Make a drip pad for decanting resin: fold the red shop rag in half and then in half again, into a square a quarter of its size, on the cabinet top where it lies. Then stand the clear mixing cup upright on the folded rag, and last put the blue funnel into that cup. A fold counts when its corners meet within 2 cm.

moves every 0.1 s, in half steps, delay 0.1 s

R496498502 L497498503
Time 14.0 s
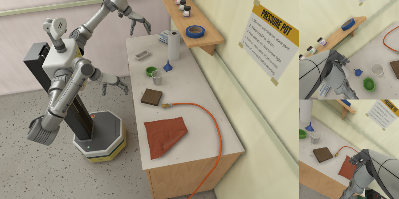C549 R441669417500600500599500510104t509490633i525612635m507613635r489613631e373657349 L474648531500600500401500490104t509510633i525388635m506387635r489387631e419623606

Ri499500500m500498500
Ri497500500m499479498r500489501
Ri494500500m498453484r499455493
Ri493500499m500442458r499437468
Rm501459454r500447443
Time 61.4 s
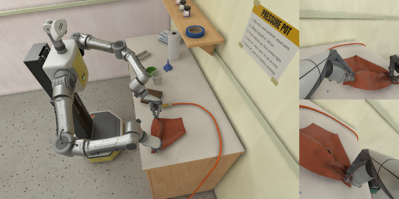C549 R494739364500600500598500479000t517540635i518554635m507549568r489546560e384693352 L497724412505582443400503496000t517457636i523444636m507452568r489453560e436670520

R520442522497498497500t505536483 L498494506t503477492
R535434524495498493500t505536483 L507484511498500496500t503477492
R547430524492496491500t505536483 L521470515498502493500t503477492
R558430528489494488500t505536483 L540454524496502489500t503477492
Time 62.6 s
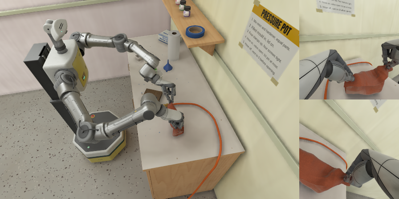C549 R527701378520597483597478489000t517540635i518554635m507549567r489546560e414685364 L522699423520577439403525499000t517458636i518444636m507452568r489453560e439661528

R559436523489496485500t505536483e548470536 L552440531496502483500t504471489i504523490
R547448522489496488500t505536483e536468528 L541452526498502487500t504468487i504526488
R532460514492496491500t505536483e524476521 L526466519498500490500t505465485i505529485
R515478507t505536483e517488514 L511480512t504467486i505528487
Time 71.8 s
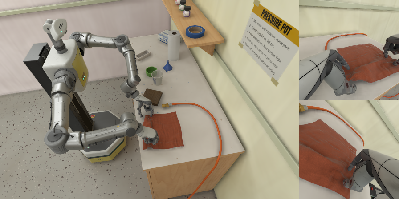C549 R487736374500599486600499494019t515527634i517578636m507547577r489544569e382675349 L479736423501583444400497495033t513483634i516416635m507453580r489456572e441665532

R554442480502496501500i500503500m500500503 L563444506520502498500
R571454471502496501500 L581454506525500498500
R565468476500496500500 L573466504523500498500
R544476485498496499500e544500516 L550478503515502497500
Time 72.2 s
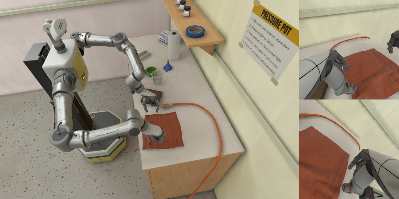C549 R497725370499599487600501496031t513518634i516583635m507547580r489544571e390678352 L491725424501590456400499495032t513483634i516416635m507453580r489456572e439660527

R519484493e522484508 L522486505507500498500e491510477
L503490505e495508488
Le497512495
hold
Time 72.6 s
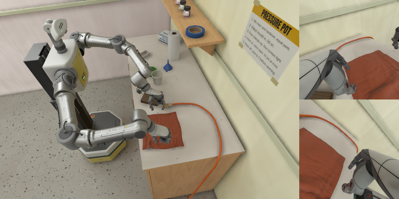C549 R503722367499599486600501498031t513518634i516584636m507547580r489544572e395676354 L499722425501593462400500495032t513483634i516416635m507453580r489456572e437660523

hold
R499498502
hold
R497508503 L497508503
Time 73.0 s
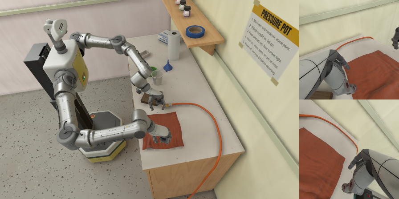C549 R504722367500599486600500498031t513518634i516584636m507547580r489544572e395676354 L499722425502593462400500495032t513483634i516416635m507453580r489456572e437661523

R497528503 L496528505
R499548504 L496548505
R500558503500500497500 L495558503
R500556503 L496556505
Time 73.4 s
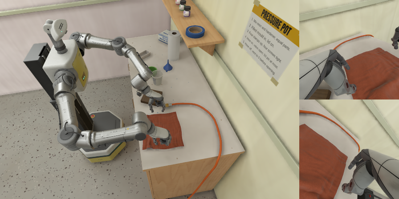C549 R504729367500599486600500498031t513518634i516584636m507547580r489544572e395679354 L498729425502593462400500495032t513483634i516416635m507453580r489456572e437664522

R497546503 L496546505
R496528502 L496530502
R496512502 L496512502
hold
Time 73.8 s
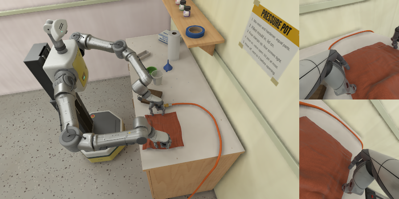C549 R504738367501599486600499498031t513518634i516584636m507547580r489544572e394683354 L498738425502593462400500495032t513483634i516416635m507453580r489456572e437670521

hold
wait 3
L496496505
hold
R497496503
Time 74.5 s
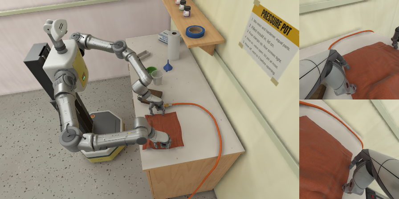C549 R504738367501599486600499498031t513518634i516584636m507547580r489544572e394683354 L498738425502593462400500495032t513483634i516416635m507453580r489456572e437670521

hold
hold
R499498502
R499506502 L496504502
R497512503 L497508503
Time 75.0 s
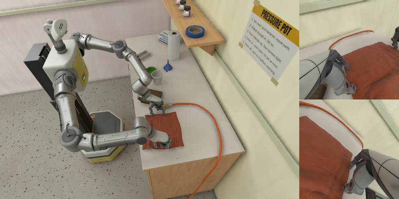C549 R504738368501599486600499498031t513518634i516584636m507547580r489544572e394683354 L498738425502593462400500495032t513483634i516416635m507453580r489456572e437670522

R496512502
R496510502
L499500502
L497502500
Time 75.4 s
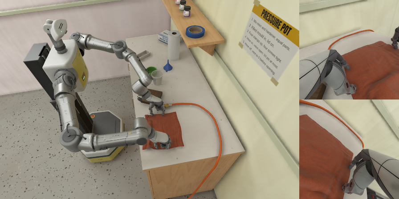C549 R504740368501599486600499498031t513518634i516584635m507547580r489544572e394684354 L498739426502593462400500495032t513483634i516416635m507453580r489456572e437671521

L497506500
hold
L499506502
hold
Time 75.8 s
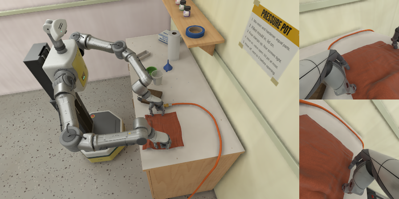C549 R504740368501599486600499498031t513518634i516584635m507547580r489544572e395684354 L498739426501593462400500495031t513482634i516416635m507453580r489456572e437671521

L499506502501500498500
Rt500502500i500498500 Lt500499500i500502500
Rt501506500i500495500 Lt501496500i500505500
R497508500t501505500
Ri500495500 Li500505500
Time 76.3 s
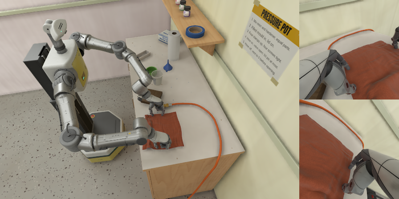C549 R504740368501599486600499498031t513518634i516583635m507547580r489544572e395684354 L498740426501593462400499495030t513482634i516418635m507453580r489456572e437671521

Ri500495500 Li500505500
Ri500494500 Lt501496500i500505500
R499510502t501504500 Li500505500
Rt501505500i501494500 Lt501495500i500505500
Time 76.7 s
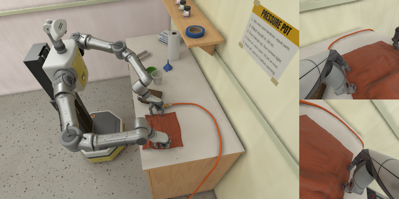C549 R504740368501599486600499498027t514520634i516579636m507547580r489544572e395684354 L498740426501593462400499495026t513481634i517424635m507453580r489456572e437671521

Ri501493500 Li500505500
Ri501493500 Li500505500
R497508500t501505500i501492499 Lt501494500i500505500
R497510500t501505500i501491499 Li500505500
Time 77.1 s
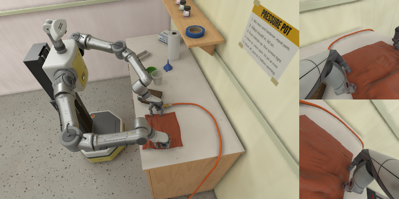C549 R504740368501599486600498498023t514522634i516576636m507547580r489544572e395684354 L498739426501593462400499495023t513481634i517430636m507453580r489456572e437671521

Li500506500
Rt501505500i500495500 Lt501493500i500506500
Rt501505500i500496500 Li501506500
Rt501506500i500495500 Lt501492500i501506500
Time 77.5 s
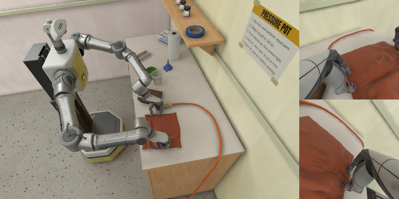C549 R504740368501599486600499498017t514524634i517568635m507547580r489544572e395684354 L498739426501593462400499495019t514480634i517437636m507453580r489456572e437672521

Rt501507500i501494500 Lt502492500i501506500
Rt501507500i501494500 Lt502491499i501506499
R497508500t501507500i501493500 L502506501t502491499i501506498
R497510500t501507499i501492499 Lt502491500i501505499
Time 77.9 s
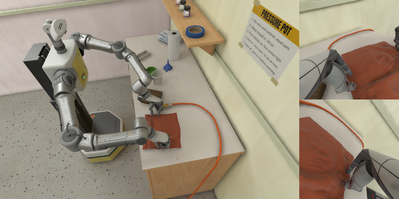C549 R504739368501599486600499498010t515529635i517564636m507547580r489544572e395684354 L498739426501593462400499495010t514475635i518445635m507453580r489456572e437672521

Rt501507500i501491499
Rt501506500i501491498 Lt501492500i500501500
Rt501505500i501492498 Lt502490499
R497508500t501506500i501495499 Lt502490499
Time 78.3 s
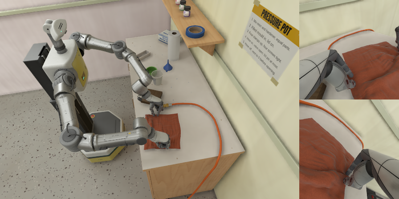C549 R504739368501599486600498498000t516535635i518556636m507547580r489544572e395684354 L498739426501593462400499495005t515471635i519448635m507453580r489456572e437671521

Rt501507498i501495498 Lt502491499
Rt502520493i503482492m500500497r500500497 Lt501493500
R499510502t504534486i506469484 L500506500t501493500
Rt505538483i506467480m500500496r500500497 Lt501493500
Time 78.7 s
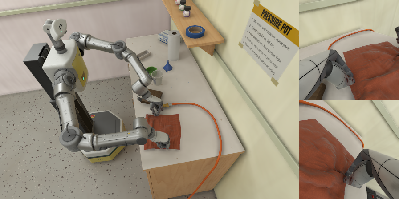C549 R504739368501599486600499498000t516536635i519553635m507547580r489544571e395684354 L498739426501593462400499495000t516464635i519448635m507453580r489456572e437671521

Rt505538483m500500497r500500497 Lt502491499
Rt505538483m500500497r500500497 Lt502490499
Rt505538483i506468481m500500497r500500497 Lt502490499
Rt505538483m500500497r500500497 L502506501t502490499
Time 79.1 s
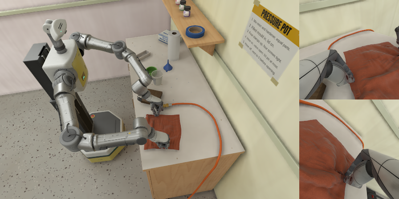C549 R504739368501599486600499498000t516537635i519552635m507547575r489544567e395684354 L498739426501593462400499495000t517460636i519447635m507453580r489456572e437671521

Rt505538483m500500497r500501497 Lt502482494i502513495m500500499r500500498
Rt505538483m500500497r500501497 Lt504471487i505526487m500500496r500500497
Rt505538483m500500497r500501497 Lt505462480i507535480r500500497
Rt505538483m500500497r500501498 Lt505462481m500500496r500500497
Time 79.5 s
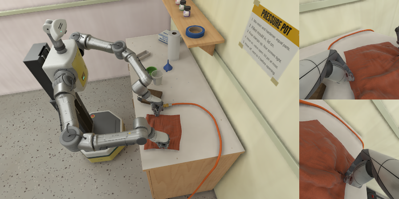C549 R504739368501599486600499498000t516537635i519552635m507547571r489545563e395684354 L498739426501593462400500495000t517457636i518447635m507453579r489456570e437671521

R498508499t505538483m500501498 Lt505462481m500500497r500500497
Rt505538483m500501498r500502499 Lt505462481m500500497r500500497
Rt505538483m500501499 Lt505462481m500500497r500500497
Rt505538483 Lt505462481m500500497r500499497
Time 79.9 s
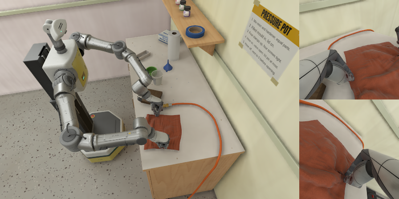C549 R504739368501599486600499498000t516537635i519552635m507548568r489546561e395684354 L498739425502593462400500495000t517457635i519448635m507453574r489456566e437671521

Rt505538483 Lt505462481m500500497r500499497
Rt505538483 Lt505462481m500500497r500499497
Rt505538483 Lt505462481m500499497
Rt505538483 Lt505462481r500499498
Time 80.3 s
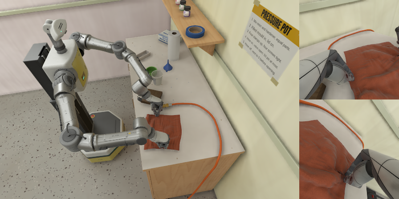C549 R504739368501599486600499498000t516537635i519552635m507548568r489547560e395684354 L498739425502593462400500495000t517457635i519448635m507453570r489455562e437671521

Rt505538483 Lt505462481m500499498r500499499
R500510500t505538483 Lt505462481m500499499r500499499
Rt505538483 Lt505462481
Rt505538483 Lt505462481
R497508500t505538483 Lt505462481
Rt505538483 Lt505462481
Rt505538483 Lt505462481
Rt505538483 Lt505462481
Rt505538483 Lt505462481
Rt505538483 Lt505462481
Rt505538483 Lt505462481
R500510500t505538483 Lt505462481
Rt505538483 Lt505462481
Rt505538482 Lt505462481
R498508499t505538482 Lt505462481
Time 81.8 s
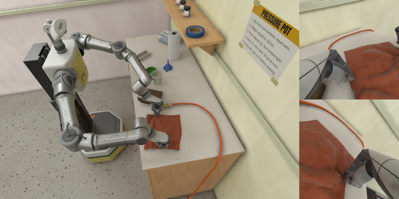C549 R504739368501599486600499498000t516537635i519552635m507548568r489547560e395684354 L498739425502593462400500495000t517457635i519448635m507451567r489454560e437671521

Rt505538483 Lt505462481
Rt505538483 Lt505462481
Rt505538483 Lt505462481
Rt505538482 Lt505462481
Rt505538482 Lt505462481
Rt505538482 Lt505462481
Rt505538483 Lt505462481
Rt505538483 Lt505462481
Rt505538483 Lt505462481
Rt505538482 Lt505462481
Rt505538482 Lt505462481
Rt505538483 Lt505462481
Rt505538483 Lt505462481
Rt505538483 Lt505462481
Rt505538482 Lt505462481
Rt505538482 Lt505462481
Rt505538483 Lt505462481
Rt505538483 Lt505462481
Rt505538483 Lt505462481
Rt505538482 Lt505462481
Rt505538482 Lt505462481
Rt505538483 Lt505462481
Rt505538483 Lt505462481
Rt505538483 Lt505462481
Rt505538482 Lt505462481
Rt505538482 Lt505462481
Rt505538483 Lt505462481
Rt505538483 Lt505462481
Rt505538483 Lt505462481
Rt505538482 Lt505462481
Rt505538482 Lt505462481
Rt505538483 Lt505462481
Rt505538483 Lt505462481
Rt505538483 Lt505462481
Rt505538482 Lt505462481
Rt505538482 Lt505462481
Rt505538483 Lt505462481
Rt505538483 Lt505462481
Rt505538483 Lt505462481
Rt505538482 Lt505462481
Rt505538482 Lt505462481
Rt505538483 Lt505462481
Rt505538483 Lt505462481
Rt505538483 Lt505462481
Rt505538482 Lt505462481
Rt505538482 Lt505462481
Rt505538483 Lt505462481
Rt505538483 Lt505462481
Rt505538483 Lt505462481
Rt505538482 L499500502500500500500t505463482
Rt505538482 L499498502t502477489i503519490m500501503r500501502
Rt505538483 L499494502t498503497i499492500m500502508r500501506
R497508500t505538483 L499488502t497519499i498473501m500501507r500503510
Rt505538482 L499484502t496525499i497474501m500501508r500502509
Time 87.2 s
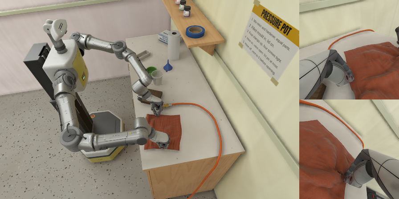C549 R504739368501599486600499498000t516538635i519552635m507548568r489547560e395684354 L498739426501593462400500495000t517458634i519444635m507453573r489455564e437671521

Rt505538483 L499482502500502500500i498477500m500500506
Rt505538483 L502482501t498510500m500501504
Rt505538483 L506486500499504502500m500500502
Rt505538483 L507490498496504502500i500499500
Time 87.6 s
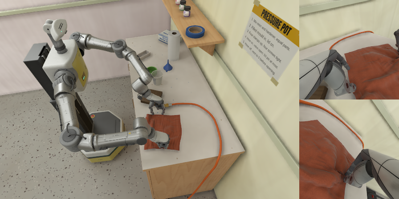C549 R504739368501599486600499498000t516538635i519552635m507548568r489547560e395684354 L499736425501593462400500496030t513482634i516417635m507454580r489457571e437669522

Rt505538483 L508496496496506502500
Rt505538482 L510498498496506502500
Rt505538482 L511500496495506503500
Rt505538483 L513498498495506503500
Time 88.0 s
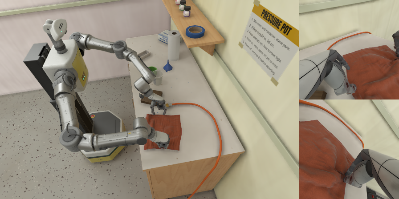C549 R504739368501599486600499498000t516538635i519552635m507548568r489547560e395684354 L501735424498592460400498500031t513482634i516417635m507453580r489457571e437671522

Rt505538483 L511500499496506502500
Rt505538483 L508500499496506502500
Rt505538482 L506500500
Rt505538482 L503500500497502500500
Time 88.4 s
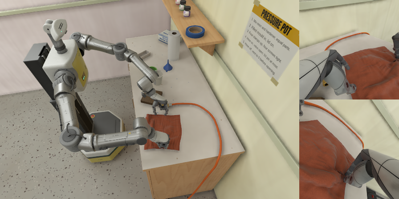C549 R504739368501599486600499498000t516538635i519552635m507548568r489547560e395684354 L503735424494590458400496505031t513482634i516417635m507453580r489457571e437675521

Rt505538483 L500498500
Rt505538483
Rt505538483
Rt505538482
Rt505538482
Rt505538483
Rt505538483 L497500500
Rt505538483
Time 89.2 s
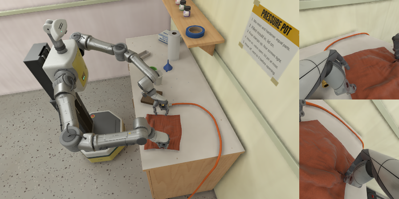C549 R504739368501599486600499498000t516538635i519552635m507548568r489547560e395684354 L504735423494590457400496505031t513482634i516417635m507453580r489457571e437676521

Rt505538482
Rt505538482
Rt505538483
Rt505538483
Rt505538483 L497504503
Rt505538482 L498516506498502499500
Rt505538483 L498520506
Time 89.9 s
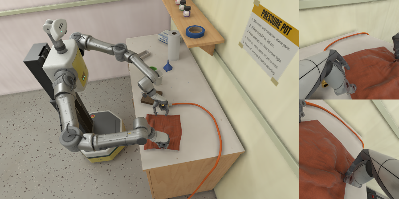C549 R504739368501599486600499498000t516538635i519552635m507548568r489547560e395684354 L504736423494590457400496505031t513482634i516417635m507453580r489457571e437676521

Rt505538483
Rt505538483
Rt505538482
Rt505538482
Rt505538483 L496502502
Rt505538483 L497508500
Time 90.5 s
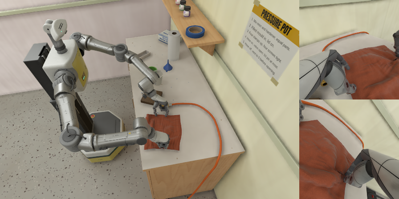C549 R504739368501599486600499498000t516538635i519552635m507548568r489547560e395684354 L504738424494590456400496506031t513482634i516417635m507453580r489457571e437678522

Rt505538483 L497512500
Rt505538482 L497510503
Rt505538482
Rt505538483
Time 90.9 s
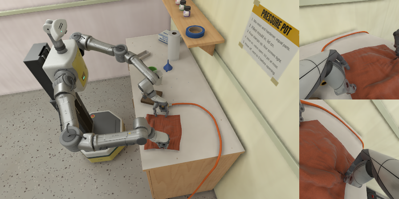C549 R504739368501599486600499498000t516538635i519552635m507548568r489547560e395684354 L504740424494590456400497506031t513482634i517417635m507453580r489457571e437679521

Rt505538483
Rt505538483 Li499499501
Rt505538483 L499506502
Rt505538483
Rt505538482 Lt501496500i499502500
Rt505538482 Lt501495500i499505500
Rt505538482
Rt505538482 Lt501496500i500505500
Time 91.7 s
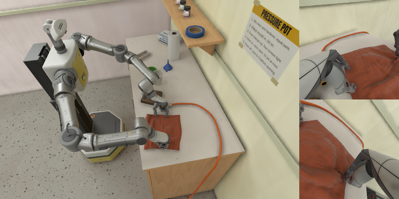C549 R504739368501599486600499498000t516538635i519552635m507548568r489547560e395684354 L504739424495590456400497506027t514479634i517418636m507453580r489457571e437679521

Rt505538482 Lt501496500i500506500
Rt505538483 Lt501496500
Rt505538483 L493508502t500496500i499507499
Rt505538482 Lt500496500i499508499
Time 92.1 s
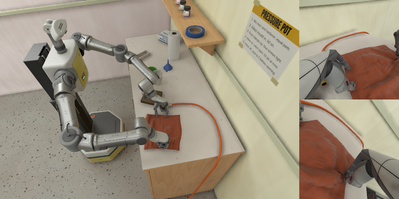C549 R504739368501599486600499498000t516538635i519552635m507548568r489547560e395684354 L504739424495590456400497506022t514474634i517420636m507453580r489457571e437679521

Rt505538482 Lt500496500
Rt505538482 Lt501496500
Rt505538482 Lt501496500
Rt505538483 Li500507499
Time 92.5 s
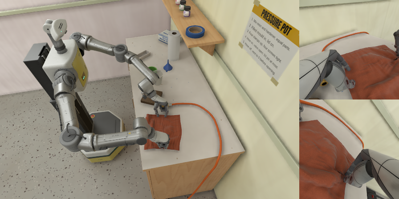C549 R504739368501599486600499498000t516538635i519552635m507548568r489547560e395684354 L504739424495590456400498506016t515470634i517422636m507453580r489457571e437678521

Rt505538483 Lt501497500
Rt505538482 Lt501497500
Rt505538482 L494508500t500497500
Rt505538482 Lt500497500
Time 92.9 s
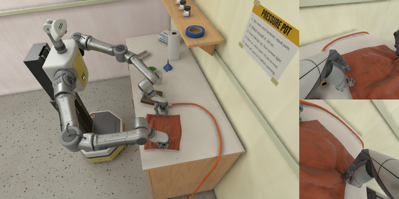C549 R504739368501599486600499498000t516538635i519552635m507548568r489547560e395684354 L504740424495590456400498506011t516465634i517424636m507453580r489457571e437678522

Rt505538483 Lt500497500
Rt505538483 Lt500497500i499500500
Rt505538482 Lt500497500
Rt505538482 Lt500497500
Rt505538482 Lt501497500
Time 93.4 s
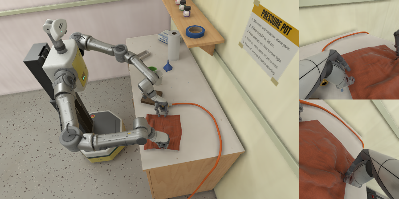C549 R504739368501599486600499498000t516538635i519552635m507548568r489547560e395684354 L504740424495590456400497506007t517461634i517423636m507453580r489457571e437679521

Rt505538483 Lt501497500
Rt505538483 Lt501497500
Rt505538483 Lt501497500
Rt505538482 Lt501497500
